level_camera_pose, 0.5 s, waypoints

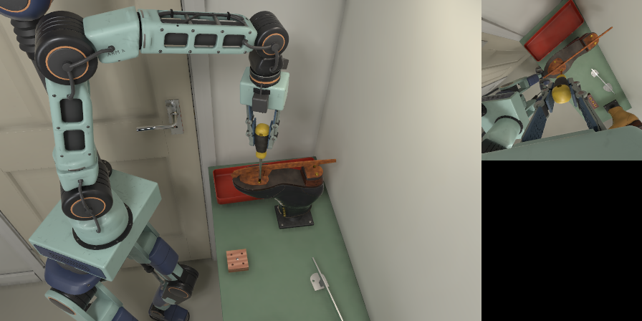R 51 697 665, 1 100 0, 97 -1 -24, 32. Base. Camera 1891, 0 76 65, 100 0 0
R513674416501600500597499476032 B500500500

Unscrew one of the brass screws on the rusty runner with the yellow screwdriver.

R513675416500600501565499576000
